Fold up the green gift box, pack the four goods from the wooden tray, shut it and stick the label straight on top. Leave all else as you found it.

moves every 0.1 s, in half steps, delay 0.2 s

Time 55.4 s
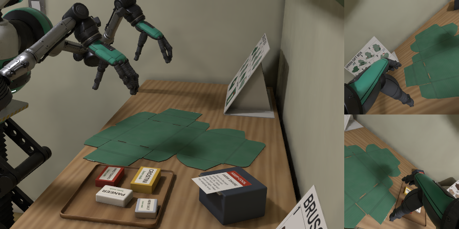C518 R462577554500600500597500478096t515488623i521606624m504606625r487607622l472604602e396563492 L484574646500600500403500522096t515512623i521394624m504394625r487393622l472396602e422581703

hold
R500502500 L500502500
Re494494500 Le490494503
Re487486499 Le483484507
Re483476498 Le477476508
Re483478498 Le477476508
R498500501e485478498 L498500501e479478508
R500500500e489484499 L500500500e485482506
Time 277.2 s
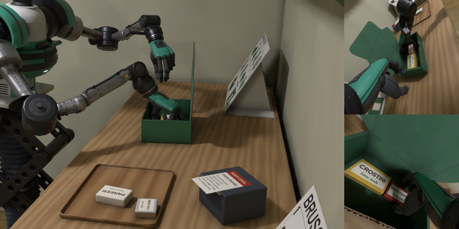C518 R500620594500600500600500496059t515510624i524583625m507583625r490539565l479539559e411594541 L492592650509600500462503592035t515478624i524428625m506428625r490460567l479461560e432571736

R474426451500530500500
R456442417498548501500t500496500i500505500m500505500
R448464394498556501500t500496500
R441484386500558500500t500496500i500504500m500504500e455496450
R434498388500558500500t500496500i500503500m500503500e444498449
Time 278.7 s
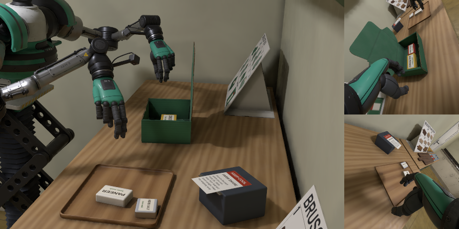C518 R464600530500600500535500406074t515502625i524591625m507591625r490540566l479539560e385575510 L492592650509600500462504592035t515478624i524428625m506428625r490460567l479461560e432571736

R514510372498556501500e523490502
R521520372498556501500e538502510
R521530390498552499500e544510517
R516540423498542499500
R509538456498528499500
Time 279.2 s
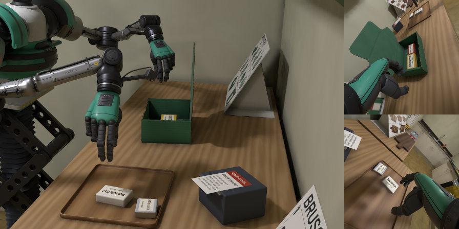C518 R466602500499600501492501400074t515502625i524591625m507591625r490540566l479539560e387571509 L492592650509600500462503592035t515478624i524428625m506428625r490460567l479461560e432571736

R503522482
hold
hold
hold
hold
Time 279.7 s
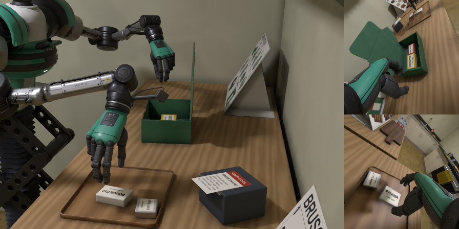C518 R469609486500600501466500406074t515502625i524591625m507591625r490540566l479539560e393573512 L492592650509600500462503592035t515478624i524428625m506428625r490460567l479461560e432571736

hold
R502500499
hold
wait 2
R503530495i500501500m500501500
R504560493500498500500i500499500m499500500
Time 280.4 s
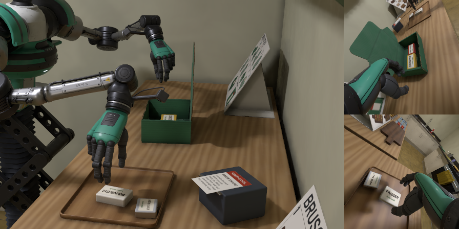C518 R470609486500600500466500406074t515502625i524591625m507591625r490540566l479539560e393573512 L492592650509600500462503592035t515478624i524428625m506428625r490460567l479461560e432571736

R503568495t500505500i500497500m500497500r500500499l500500499
R501550498500498500500t500502500m500498500r499500500l501500500
R499530498r499500500
R498518501t500506500i500496500m500496500r500500499l500500499
Rt500502500i500498500m500499500r501500500l500500501
